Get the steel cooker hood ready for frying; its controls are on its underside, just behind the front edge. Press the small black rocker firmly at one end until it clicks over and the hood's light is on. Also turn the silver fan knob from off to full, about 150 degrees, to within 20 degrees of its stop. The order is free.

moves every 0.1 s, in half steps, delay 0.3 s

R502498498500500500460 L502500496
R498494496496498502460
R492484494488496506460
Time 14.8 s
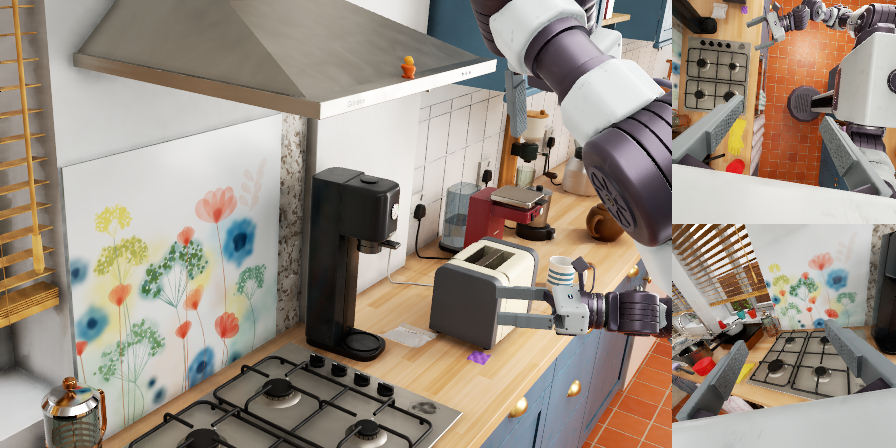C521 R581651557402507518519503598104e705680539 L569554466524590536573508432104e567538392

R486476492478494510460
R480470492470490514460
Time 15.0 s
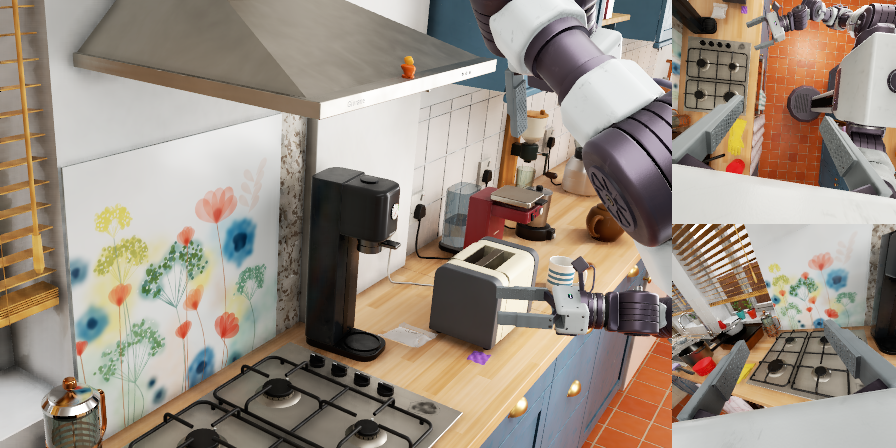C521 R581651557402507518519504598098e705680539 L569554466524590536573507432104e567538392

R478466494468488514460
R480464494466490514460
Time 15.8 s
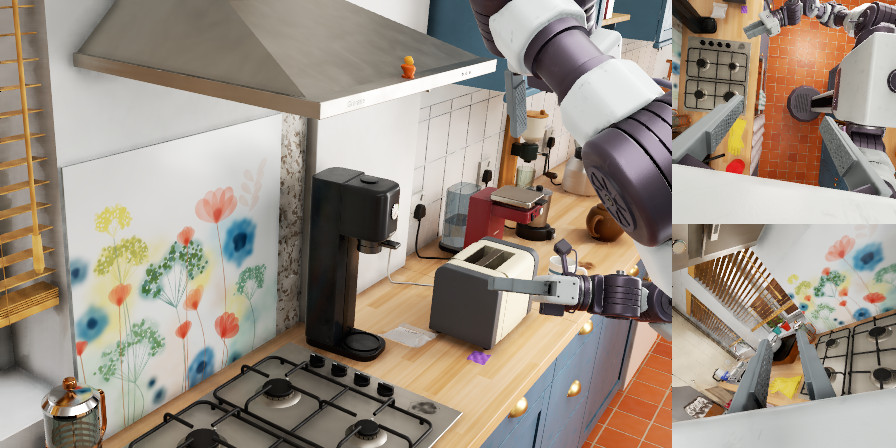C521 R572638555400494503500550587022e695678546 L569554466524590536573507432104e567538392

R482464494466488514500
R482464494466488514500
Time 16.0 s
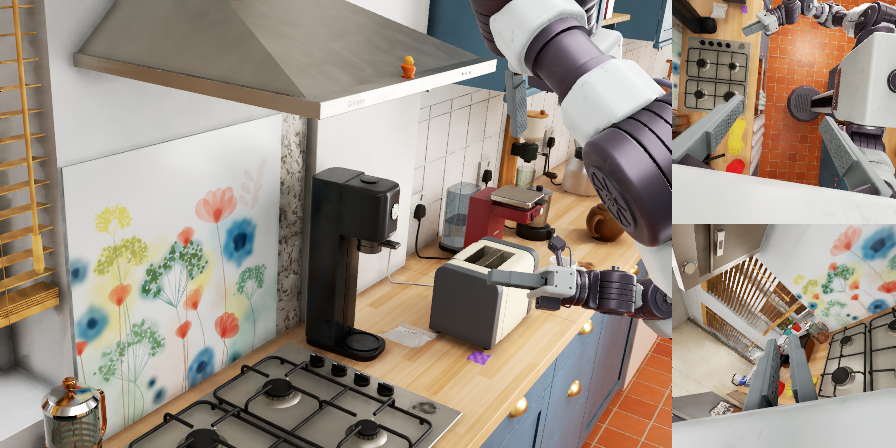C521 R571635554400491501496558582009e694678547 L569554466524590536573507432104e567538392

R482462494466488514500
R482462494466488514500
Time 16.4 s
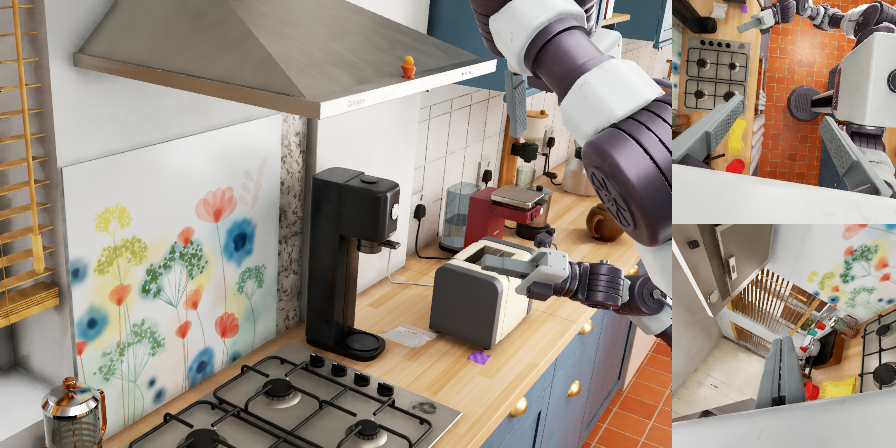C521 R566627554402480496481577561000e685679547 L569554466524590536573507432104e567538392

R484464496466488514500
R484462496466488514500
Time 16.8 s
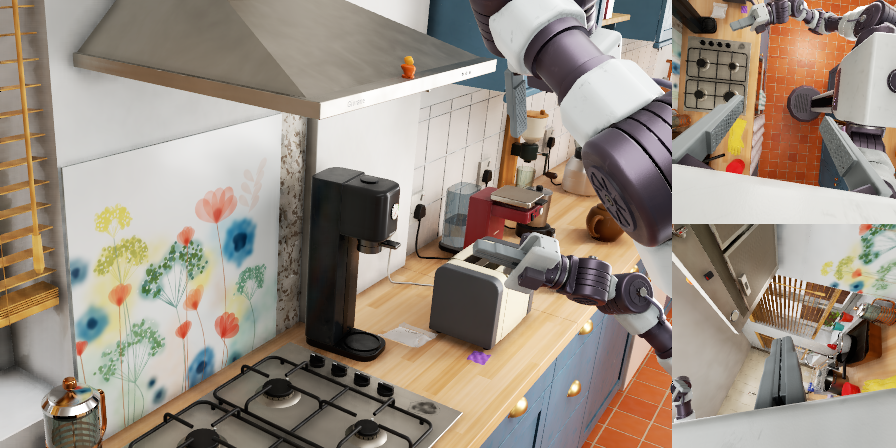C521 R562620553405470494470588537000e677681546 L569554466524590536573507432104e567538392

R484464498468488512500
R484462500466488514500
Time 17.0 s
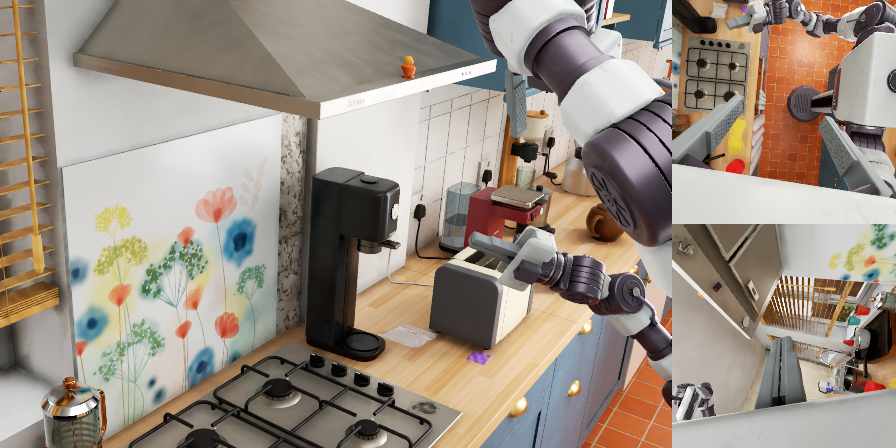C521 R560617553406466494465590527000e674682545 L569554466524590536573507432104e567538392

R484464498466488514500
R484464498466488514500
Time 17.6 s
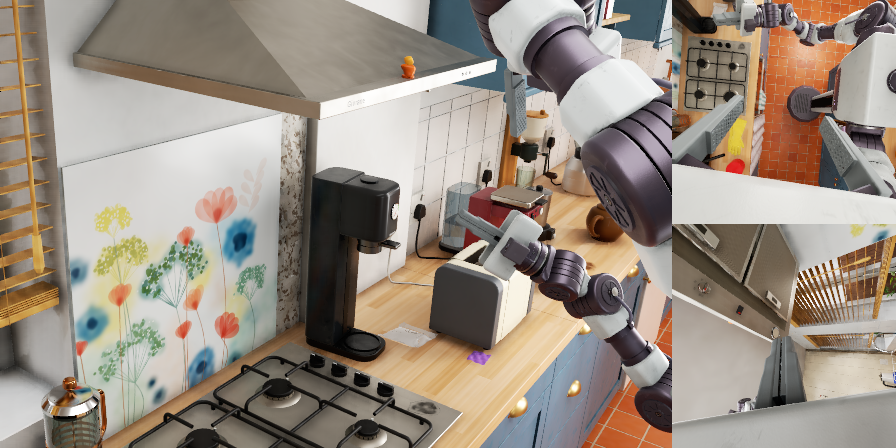C521 R554606553413451497452587487000e660684540 L569554466524590536573507432104e567538392

R484464500466488514500e444500467
R484466500468486514500e444498465
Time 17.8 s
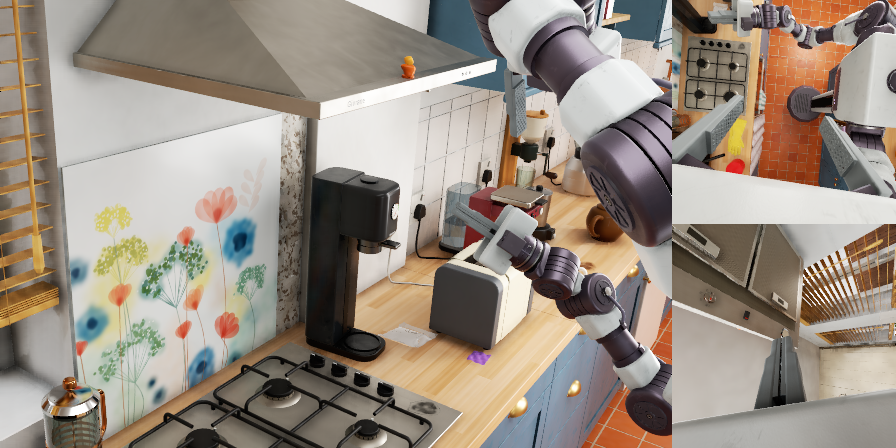C521 R552602553415448500450582474000e655684538 L569554466524590536573507432104e567538392

R486466502468486514500
R486468502466488512500
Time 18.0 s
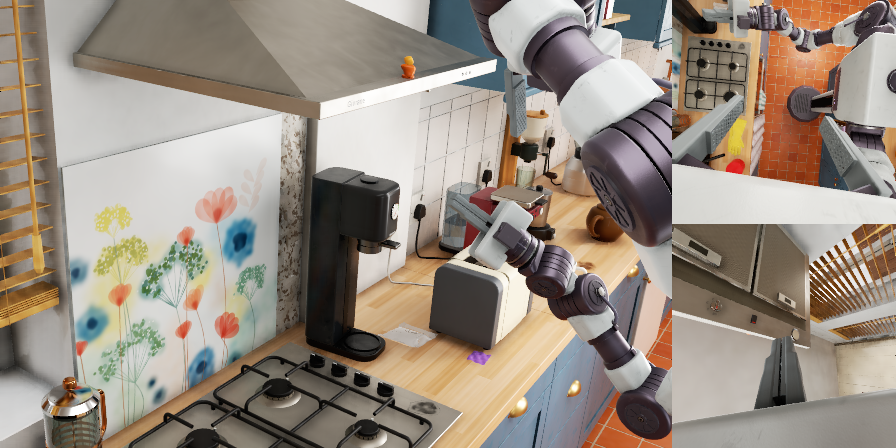C521 R550597553418443503447574459000e647685533 L569554466524590536573507432104e567538392

R486466502466488512500
R486466502466488514500
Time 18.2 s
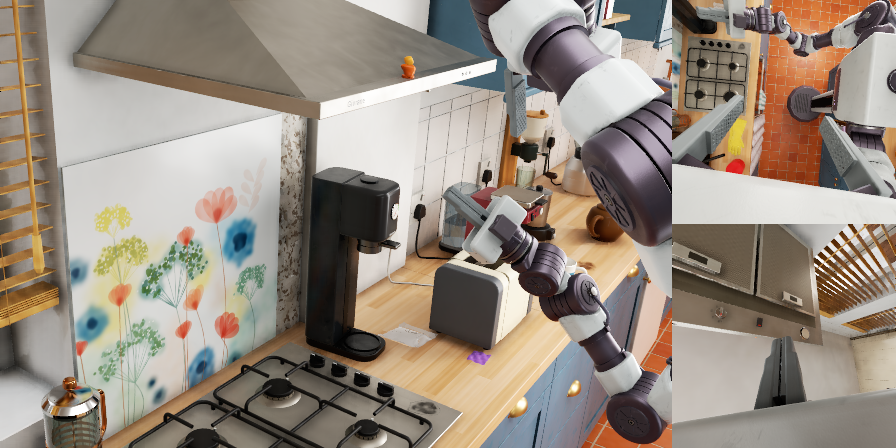C521 R548594554421439506446566448000e642684530 L569554466524590536573507432104e567538392

R486468504466488514500
R486468502466486514500
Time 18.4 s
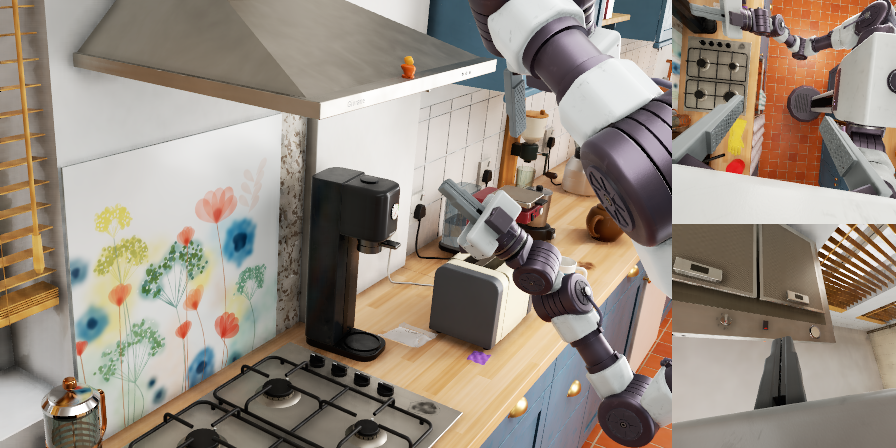C521 R546590554423437510446556437000e637684526 L569554466524590536573507432104e567538392

R486468502466486514500
R486468502466488514500
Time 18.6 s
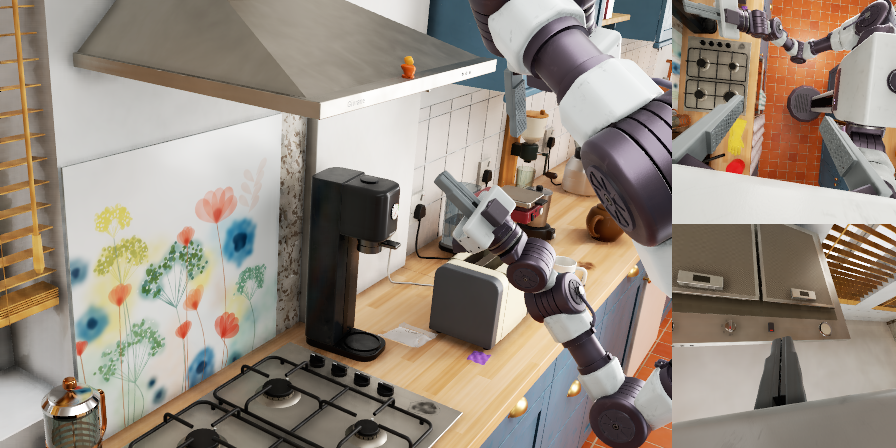C521 R545588554425436514446548430000e634683524 L569554466524590536573507432104e567538392

R486470502466488514500
R488472502466488514500
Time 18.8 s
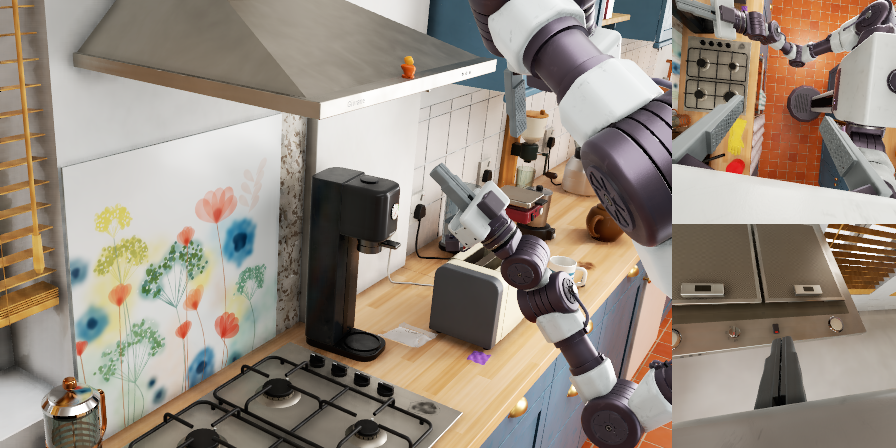C521 R543585555427434518448536422000e629682520 L569554466524590536573507432104e567538392

R490474502470488512500
R492480502476490510500e478484490
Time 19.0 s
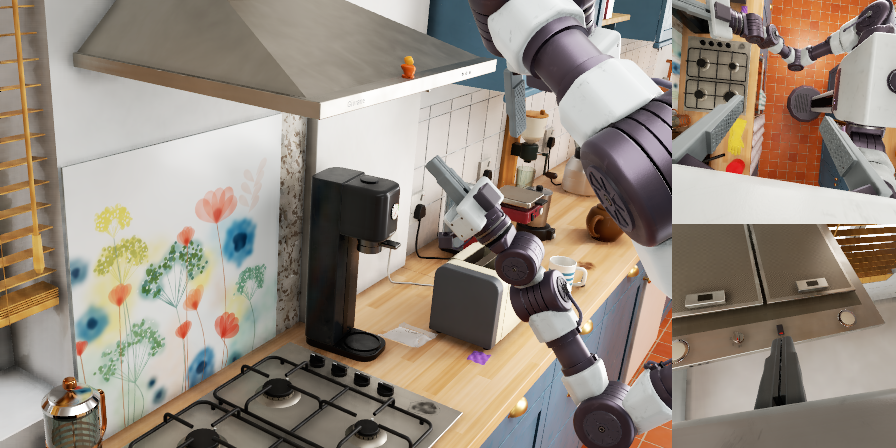C521 R540581555430433525451520415000e621679514 L569554466524590536573507432104e567538392

R496486502484494508500e490490504
hold
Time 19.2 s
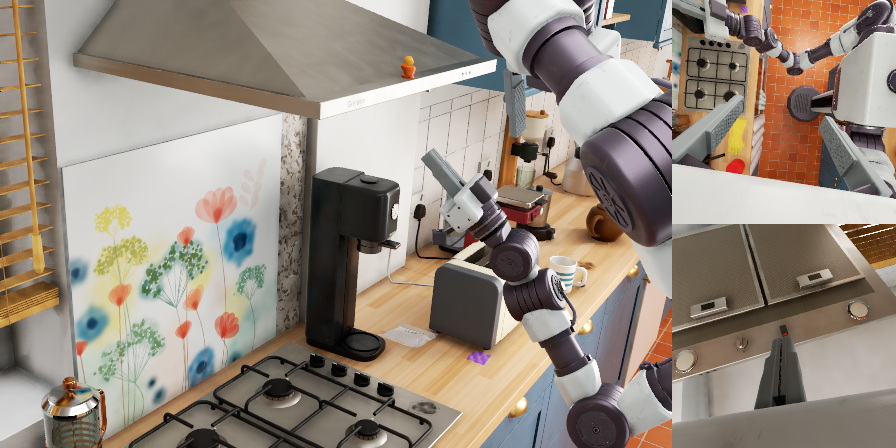C521 R539579555431433528454510412000e619678511 L569554466524590536573507432104e567538392

hold
hold
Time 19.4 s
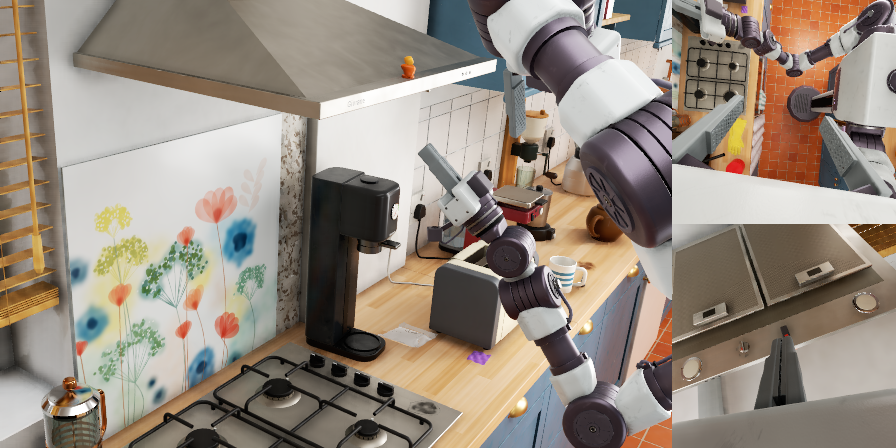C521 R538577555432433531457502410000e616676509 L569554466524590536573507432104e567538392

hold
hold
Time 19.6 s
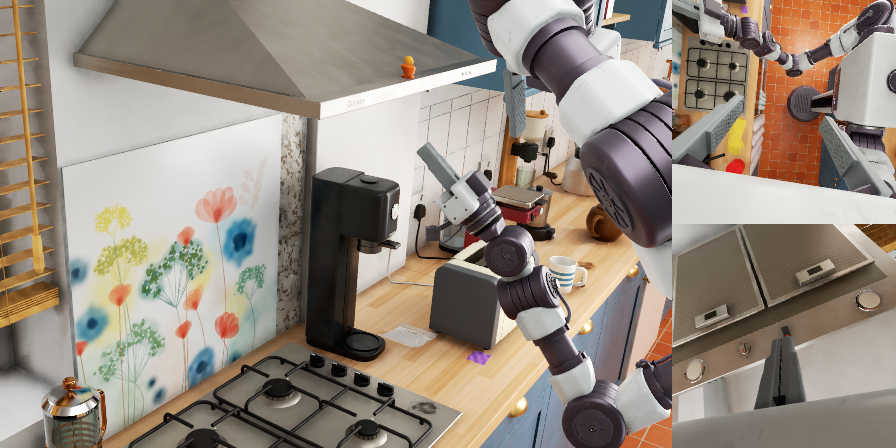C521 R537577555433433532457500410000e616676510 L569554466524590536573507432104e567538392

R506498500
R508496500
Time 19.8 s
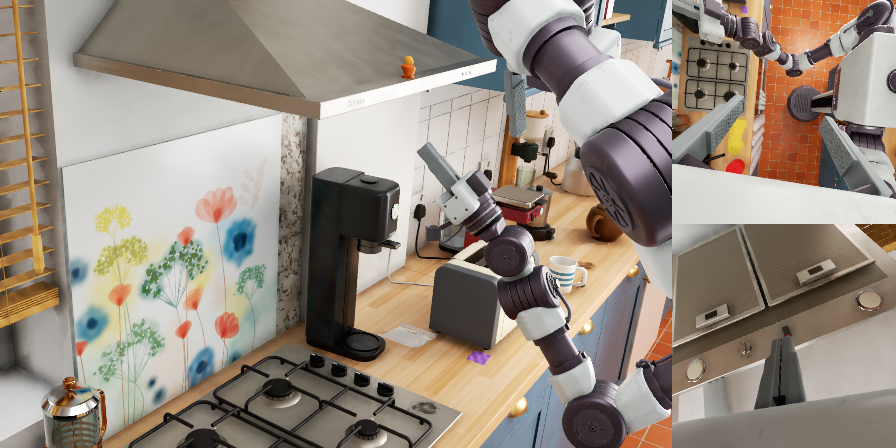C521 R538577556433433532457500410000e616676510 L569554466524590536573507432104e567538392

hold
hold
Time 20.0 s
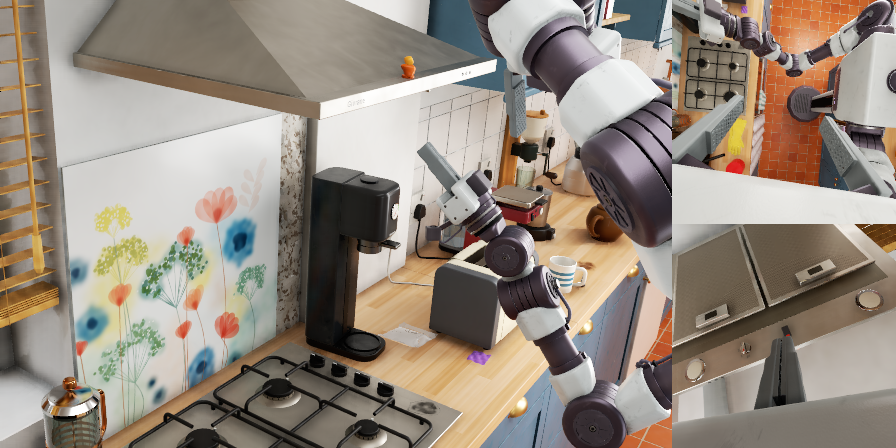C521 R538577555433433532457500410000e616676510 L569554466524590536573507432104e567538392

hold
R482476512
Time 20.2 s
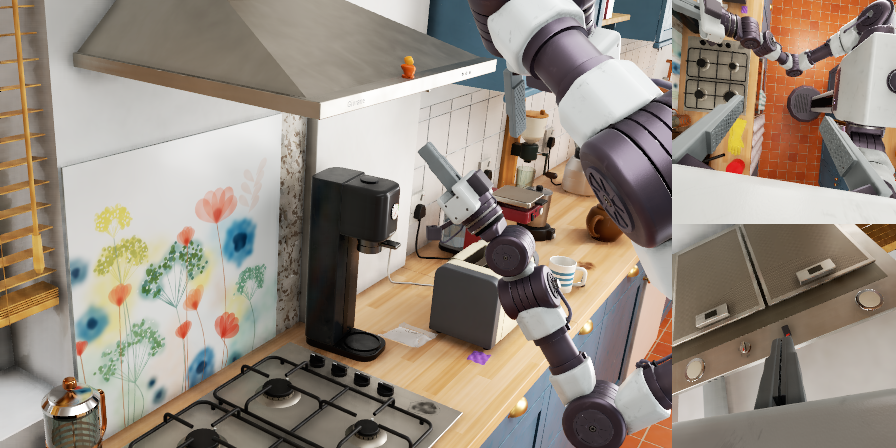C521 R538577555433433532457500410000e616676510 L569554466524590536573507432104e567538392

R460454526
R448444531
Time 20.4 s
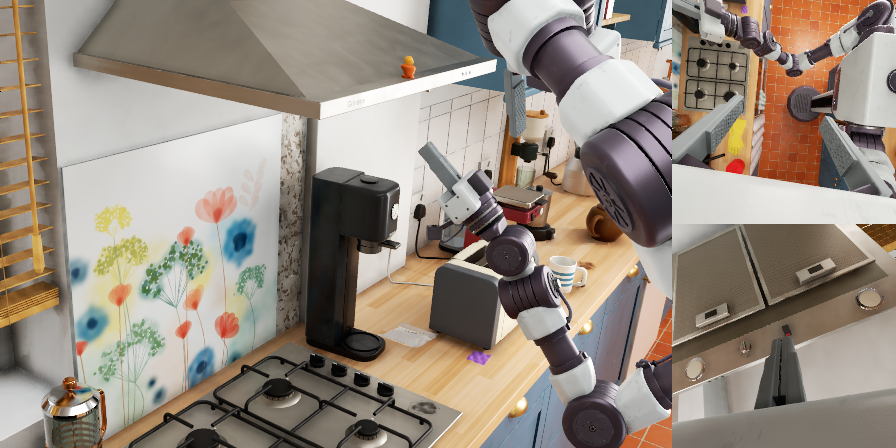C521 R538577555433433532457500410000e616676510 L569554466524590536573507432104e567538392

R450448529500502498500
R464454522
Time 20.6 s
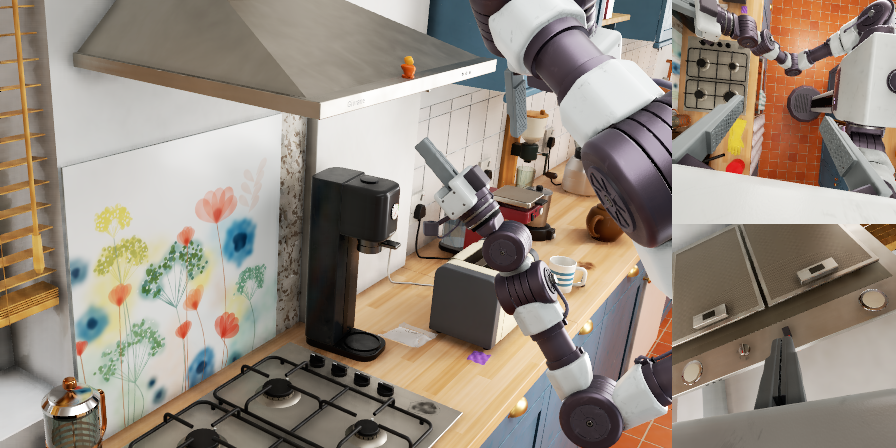C521 R535573557433433532457500410000e615674511 L569554466524590536573507432104e567538392

R478460514
R492468506
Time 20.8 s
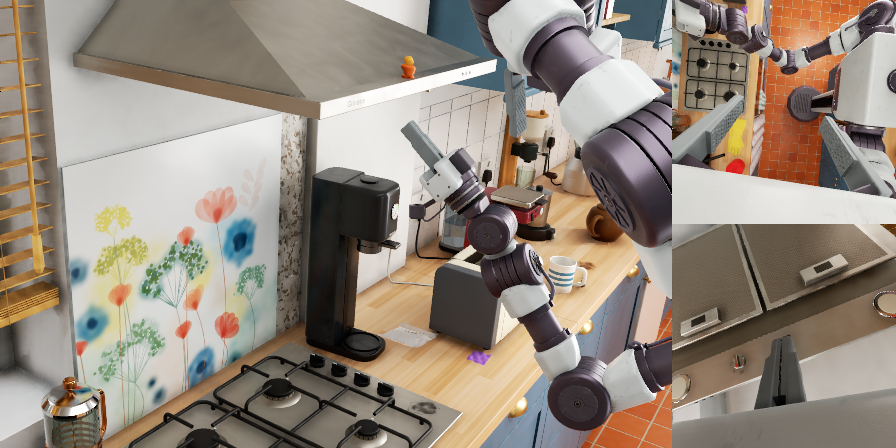C521 R529568560433433532457500410000e610668514 L569554466524590536573507432104e567538392

R500472502
R504478502
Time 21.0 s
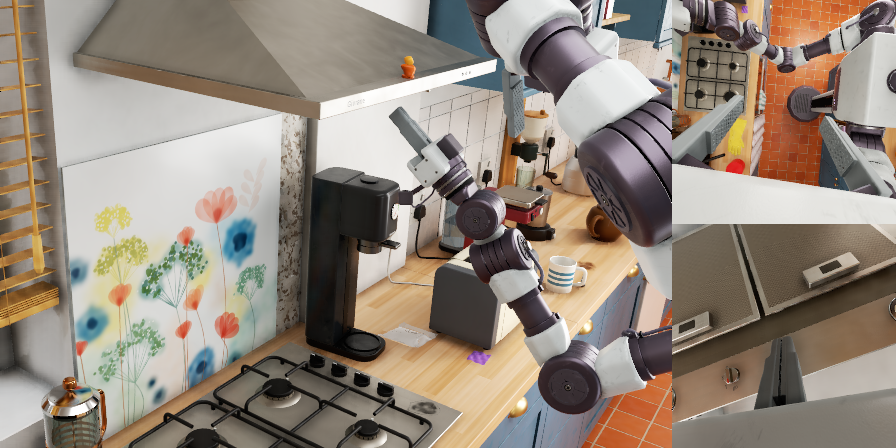C521 R524563563433433532456500410000e606660518 L568554466524590536573507432104e567538392

R504482502
hold
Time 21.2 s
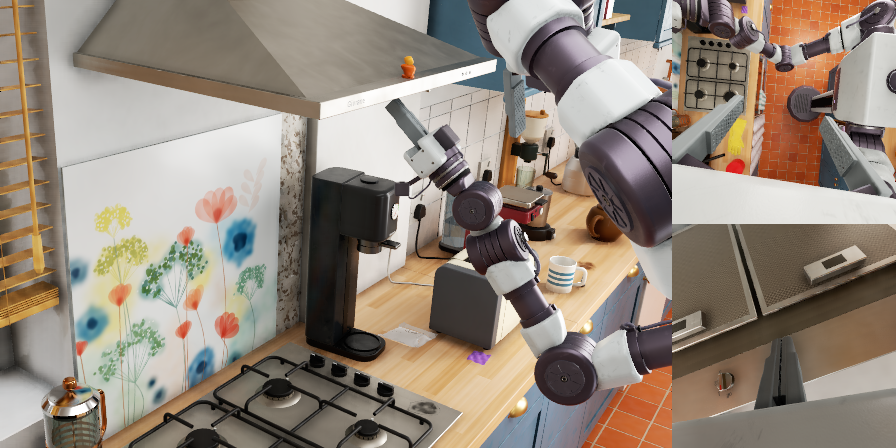C521 R524560563433433532456500410000e605659518 L569554466524590536573507432104e567538392

hold
R508484498
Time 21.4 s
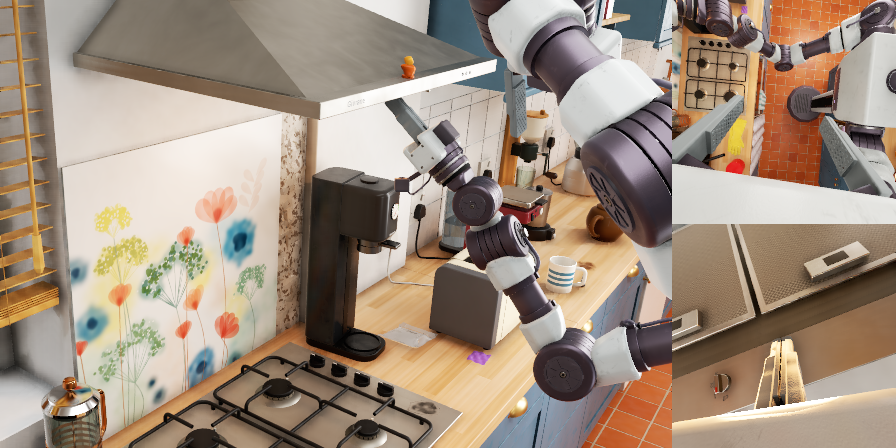C521 R523559563432434533456500410000e604657519 L569554466524590536573507432104e567538392

hold
R508488498
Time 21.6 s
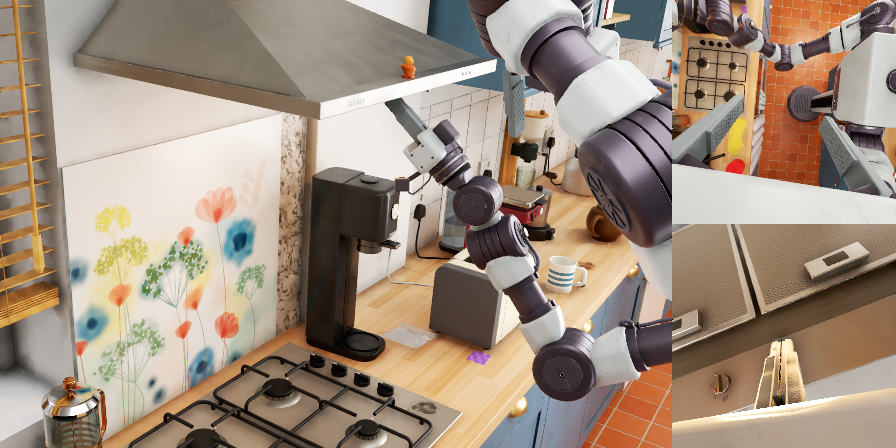C521 R523559563432434533456500410000e604657519 L568554466524590536573507432104e567538392

R512502502504500508500
R518518506506502514512
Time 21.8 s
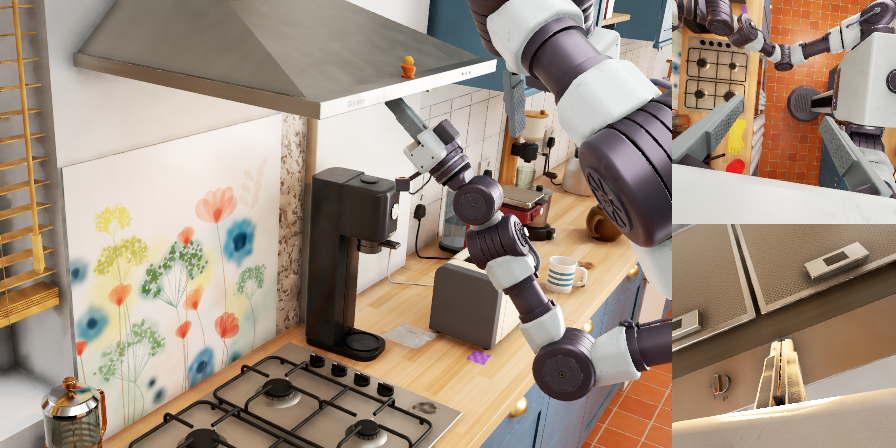C521 R523559563432434533456501410000e604657519 L569554466524590536573507432104e567538392

R526528516510504520500
R530526524516506526500
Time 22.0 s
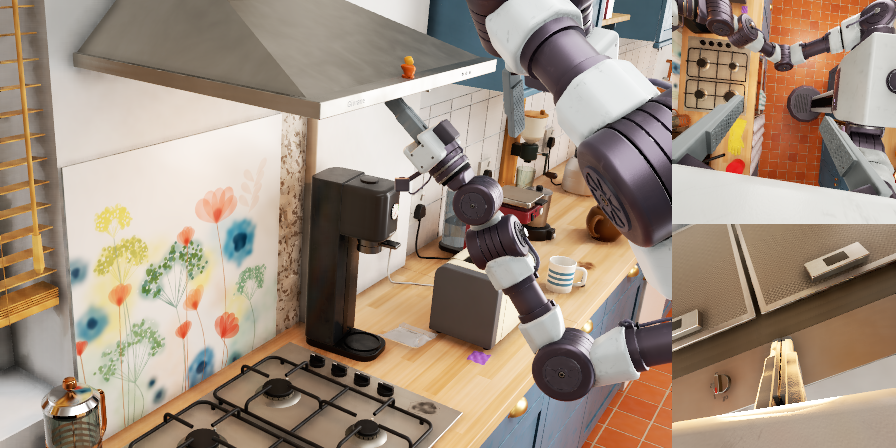C521 R523559563433434532456501410000e604657519 L568554466525590536573507432104e567538392

R532514530520508530500
R532504530520508532500
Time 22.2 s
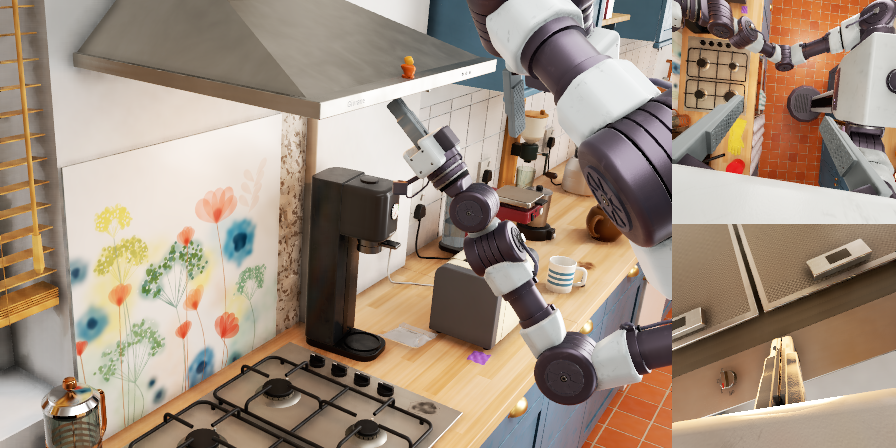C521 R525561564437429531455500410002e605659519 L569554466524590536573507432104e567538392

R534498528518506532500
R536496524518506532500
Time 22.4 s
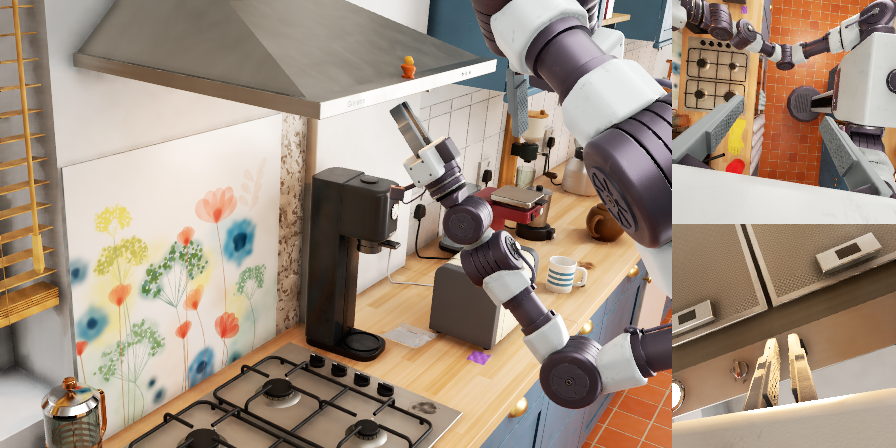C521 R529563567446421528453501412017e607661520 L569554465524590536573508432104e567538392

R538494520520506532500
R538494520520506532500
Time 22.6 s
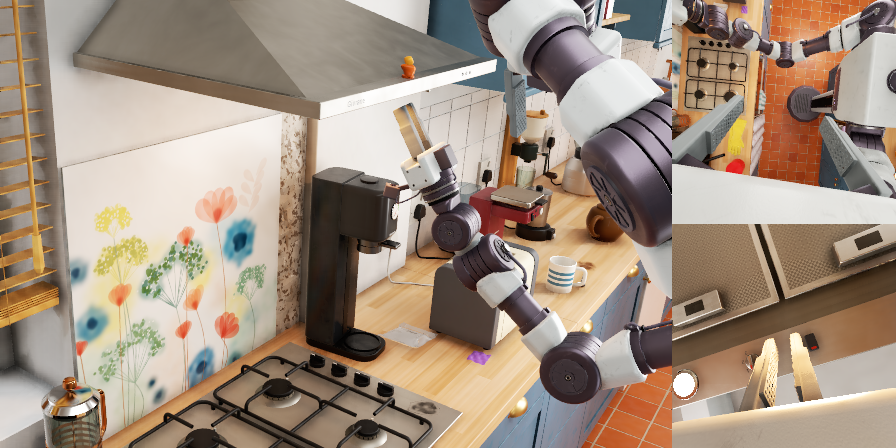C521 R532564571459412522450501413018e609660524 L569554466524590536573507432104e567538392

R538492522520508532500
R536488524518508530500
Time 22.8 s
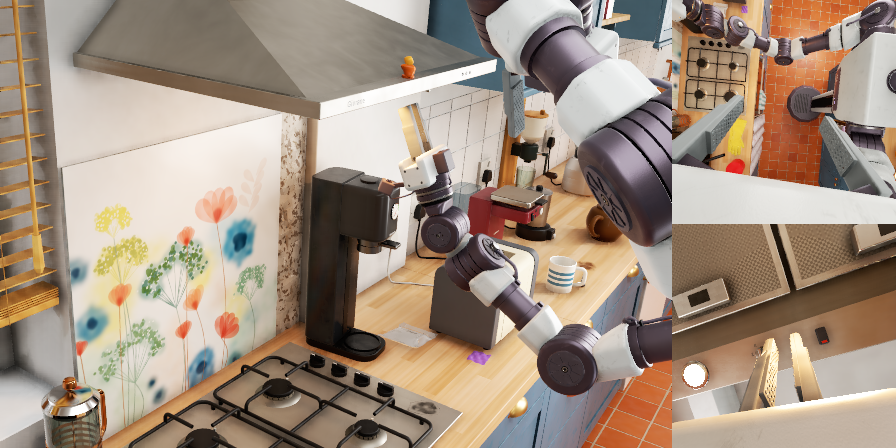C521 R534564573467407518448501414018e609659526 L568554466524590536573507432104e567538392

R528482518514506524500
R520478510508502516500
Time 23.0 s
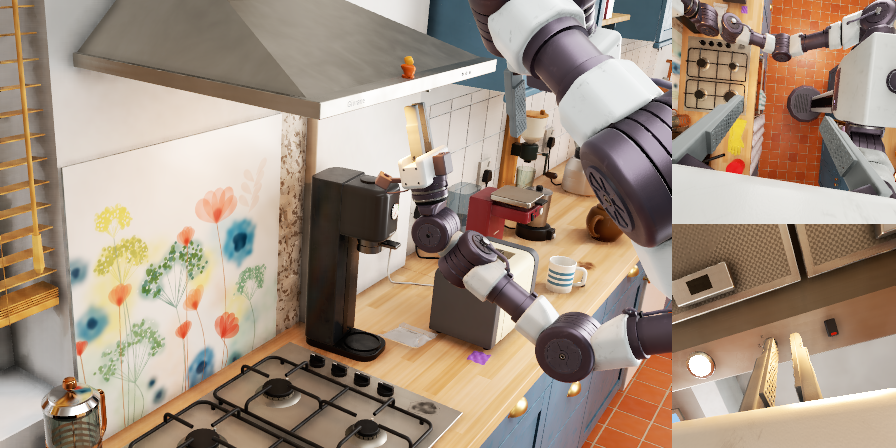C521 R539563576481402511445501416018e608653531 L569554466524590536573508432104e567538392

R512476502504500508500
R508476498
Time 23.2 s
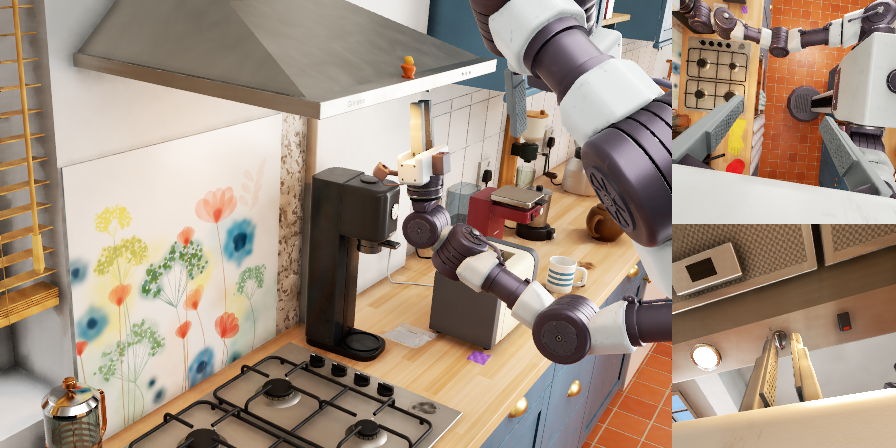C521 R541562578489401507444501417018e607649533 L569554466524590536573507432104e567538392

R508478496
R506484496
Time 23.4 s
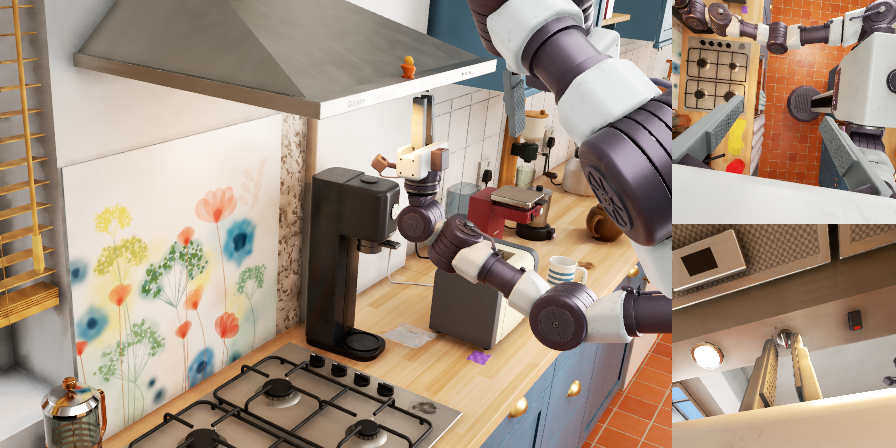C521 R542560579494400504443500418018e606644535 L569554467524590536573507432104e567538392

hold
R504496500
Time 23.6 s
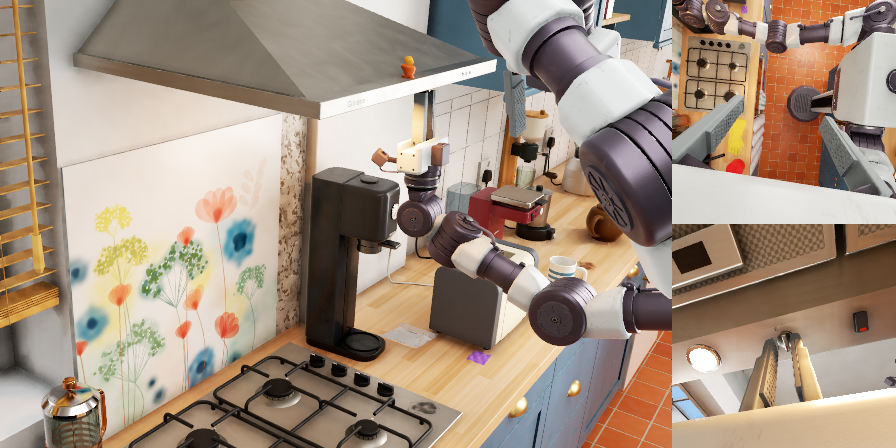C521 R543557579494400504443500418018e605642536 L569554466524590536573507432104e567538392

R504496500500500500482
hold
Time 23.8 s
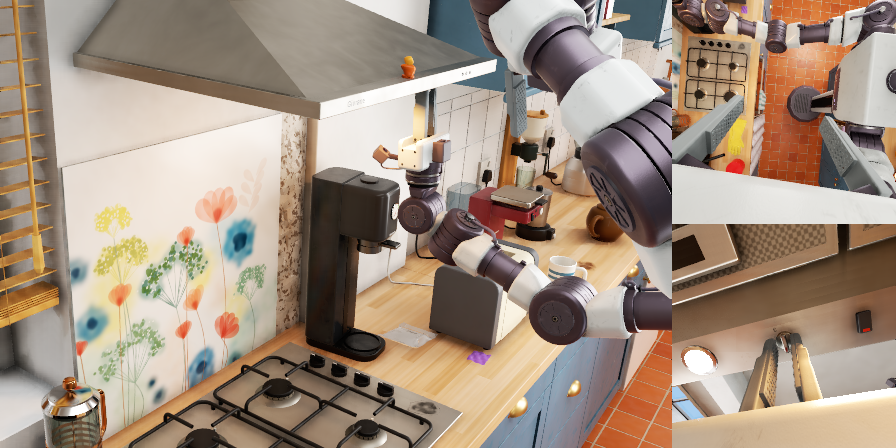C521 R543556579494400504443500418018e605642536 L569554466524590536573507432104e567538392

hold
hold
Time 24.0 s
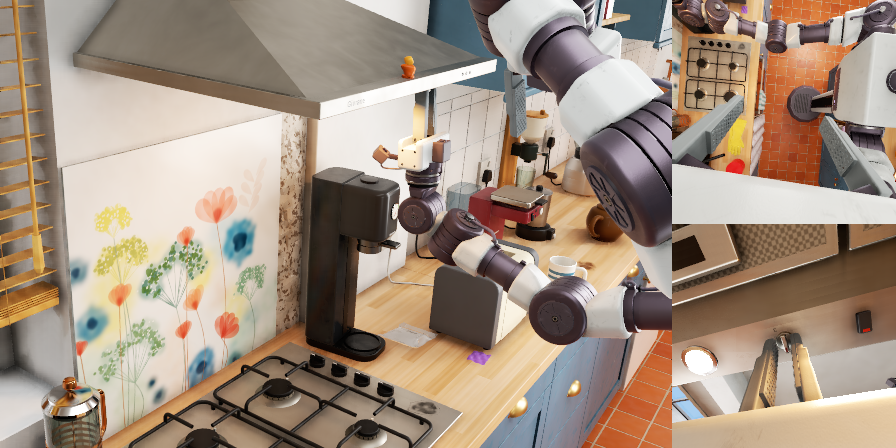C521 R543556579494400504443500418017e605642536 L569554466524590536573507432104e567538392

hold
hold
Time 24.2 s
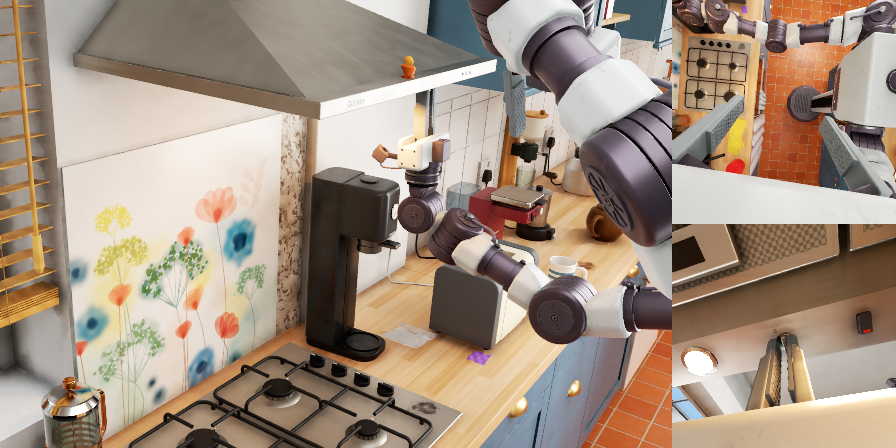C521 R542556578494400504444500417007e605642536 L569554466524590536573507432104e567538392

hold
hold
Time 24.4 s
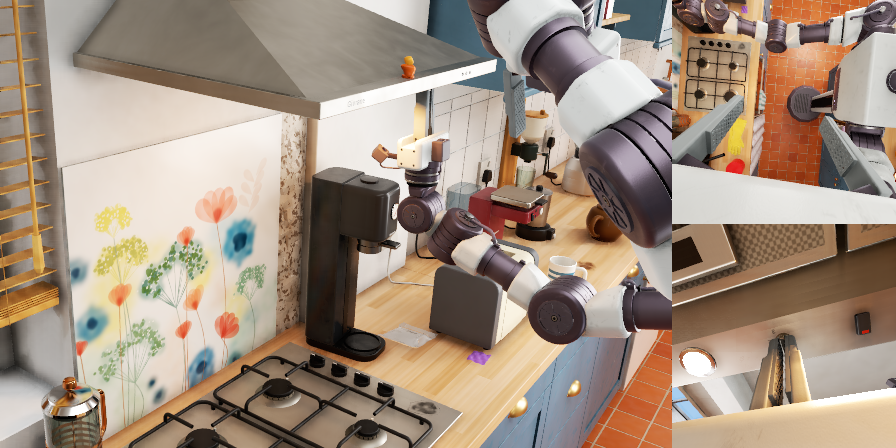C521 R542556578494400504443500418006e605642536 L569554466524590536573507432104e567538392

R506498500498484500500
R506498500498464502500
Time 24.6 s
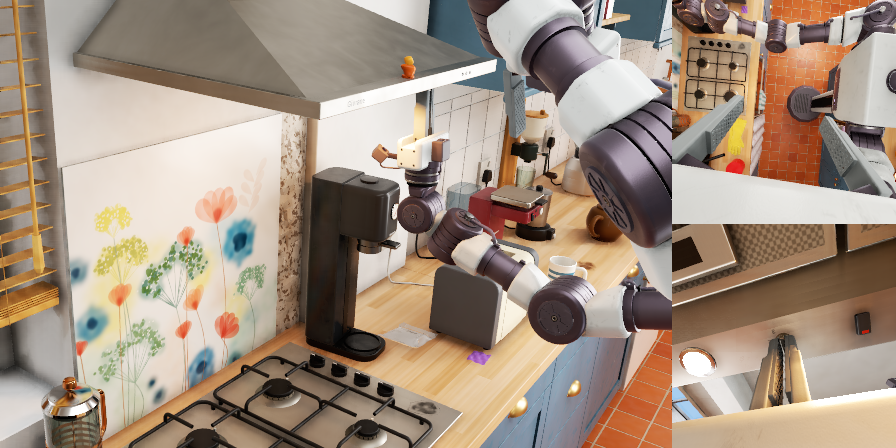C521 R542556578494400504443500418006e605642536 L569554466524590536573507432104e567538392

R506498500496436502500
R506498500494414504500
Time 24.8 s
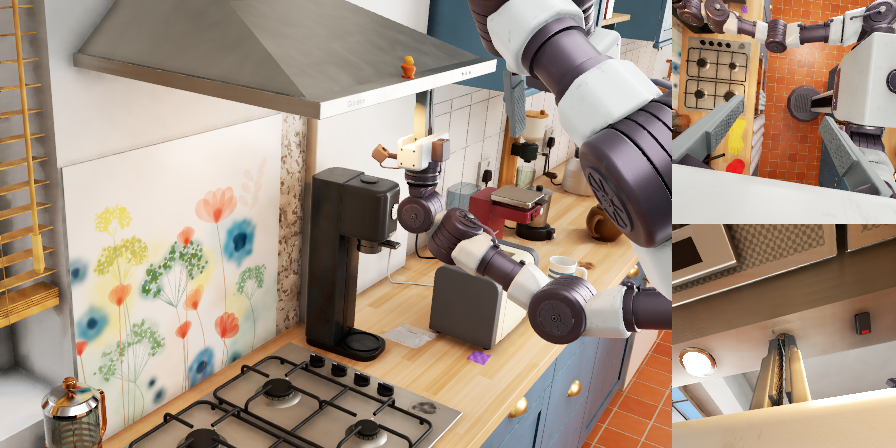C521 R542556578494400504444500417006e605642536 L569554466524590536573507432104e567538392

R506498500492400504500
R506498500490392506500
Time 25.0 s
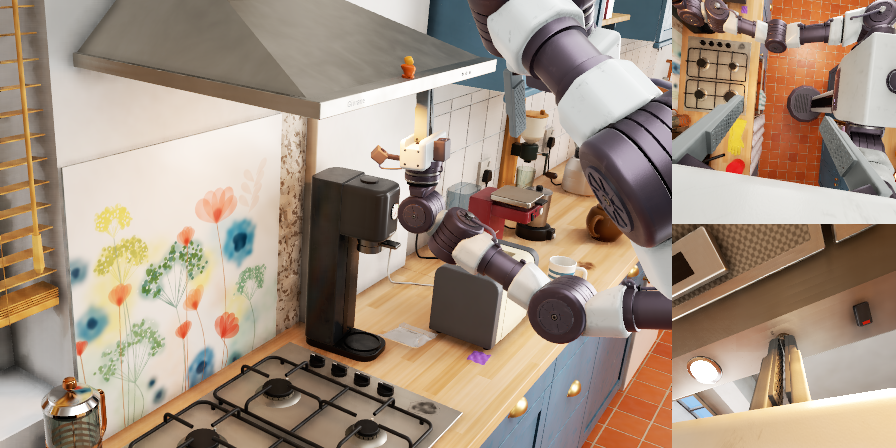C521 R542556578493400503466499406006e605641536 L569554466524590536573507432104e567538392

R506498498490388506500
R506498498492390506500
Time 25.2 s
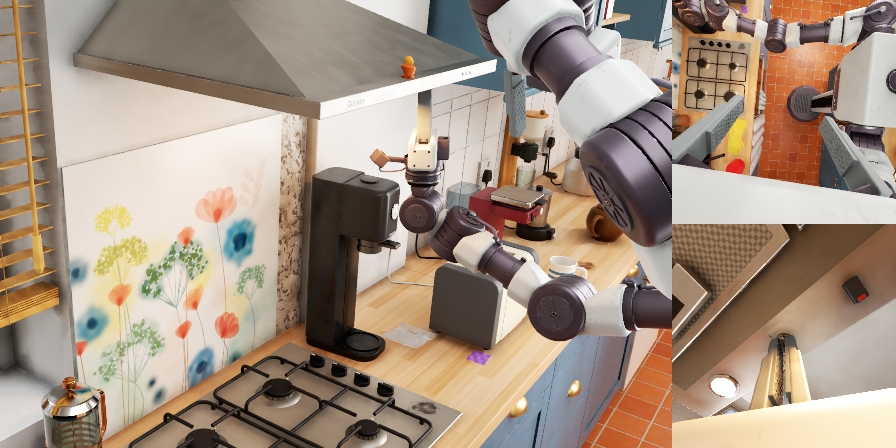C521 R542556578493400503502497400006e605640536 L569554466524590536573507432104e567538392

R506498498492390508500
R506498498490388506500
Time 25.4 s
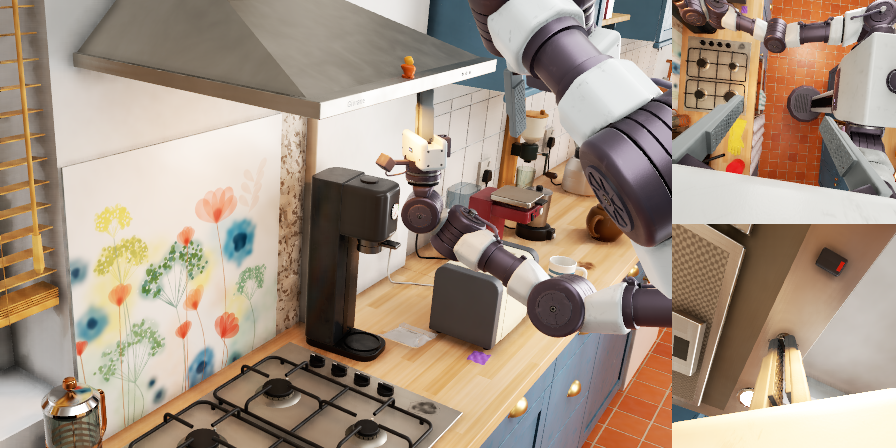C521 R542556579493400503532495405006e605640536 L569554466524590536573507432104e567538392

R506498496490388506500
R508498496490394504500
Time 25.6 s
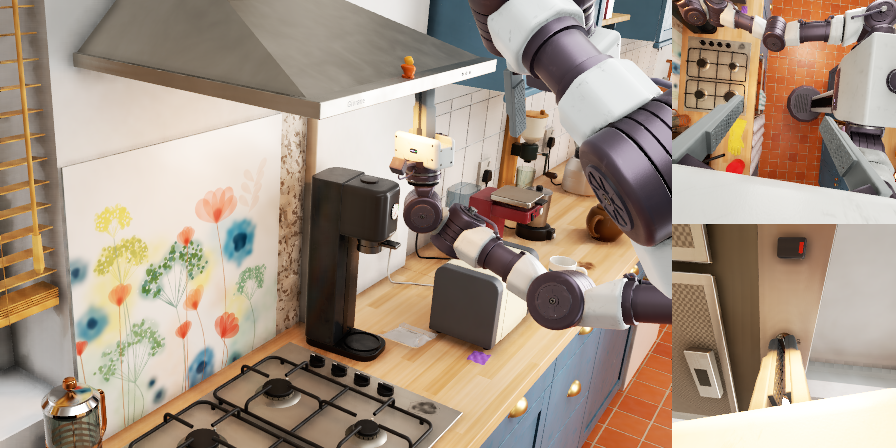C521 R542556579493400502574494433006e604636538 L569554466524590536573507432104e567538392

R508498496492404504500e506458522
R508498496492416504500e508458522
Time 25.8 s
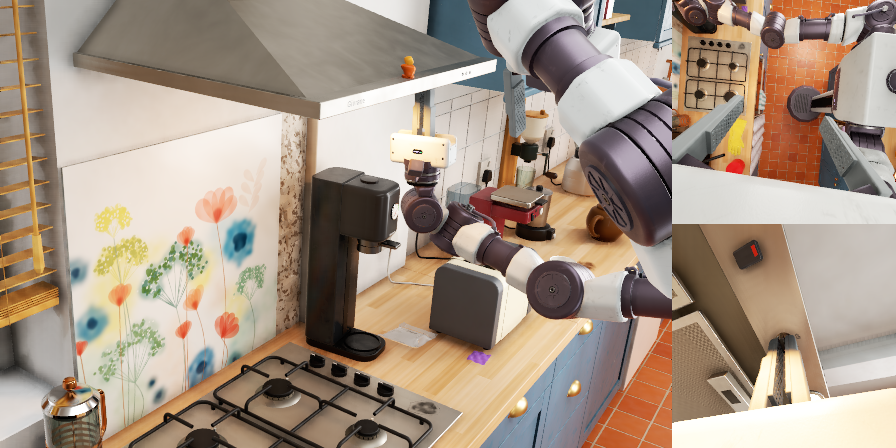C521 R542556579493400502591493459006e604634539 L569554466524590536573507432104e567538392

R508498496494436502500
R508498496496456500500
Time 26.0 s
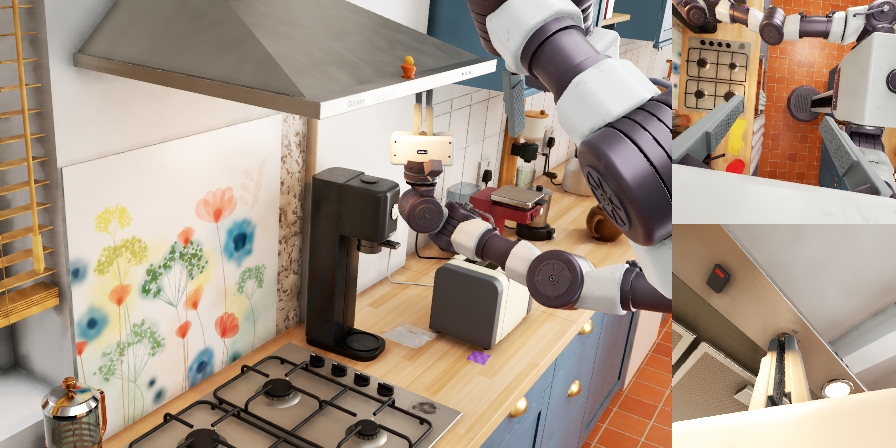C521 R542556579494400503600494497006e604630540 L568554466524590536573507432104e567538392

R508498496498478498500
R508498496498492498500
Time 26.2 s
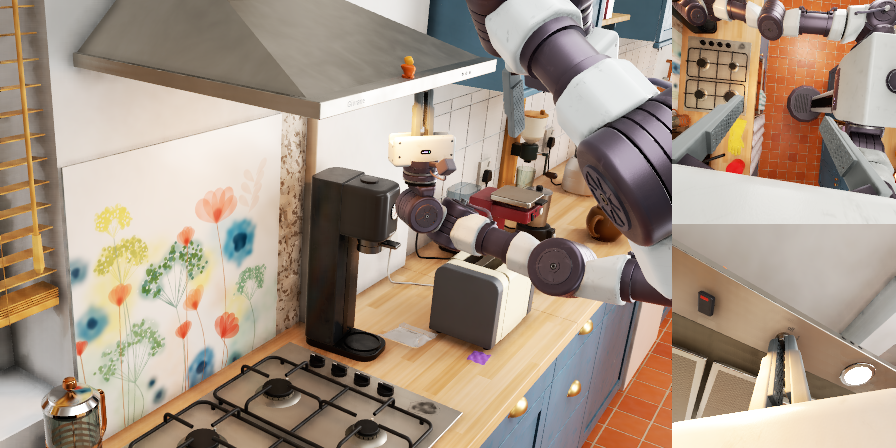C521 R542556579495400503597496526006e605626543 L568554466524590536573507432104e567538391

hold
hold
